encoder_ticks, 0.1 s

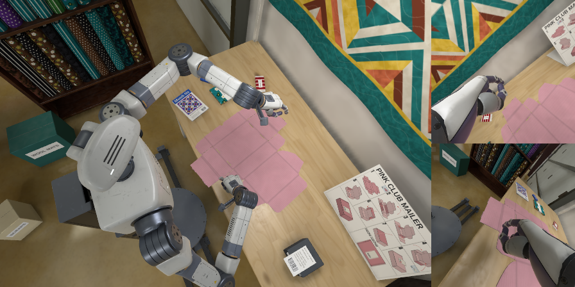R joints 14 35 -38 116 64 -76 -46, 366 -91 868, 0 0 -100, -3 100 0, 0, tips 33 78 95, 29 110 121, 5 41 64, -10 38 59, -22 38 55. L joints 90 28 -80 99 53 -83 67, 620 50 1157, 9 -1 -100, -99 6 -9, 0, tips 33 -78 94, 29 -110 121, 6 -41 64, -10 -38 59, -22 -37 55. Torso joints 780. Base. Camera 217 -314 2021, 15 37 -92, 90 -43 -2
2212,2451,1620,3369,2775,1179,1521,0,33,78,95,29,110,121,5,41,64,-10,38,59,-22,38,55,3076,2365,1137,3175,2651,1108,2811,0,33,-78,94,29,-110,121,6,-41,64,-10,-38,59,-22,-37,55,780,0,0,2048

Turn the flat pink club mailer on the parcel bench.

2211,2451,1620,3368,2774,1181,1519,0,33,79,95,29,110,121,5,41,64,-10,38,59,-21,38,54,3011,2432,1110,3211,2581,1192,2805,0,33,-78,94,29,-109,121,6,-41,64,-10,-38,59,-22,-38,55,781,0,0,2048
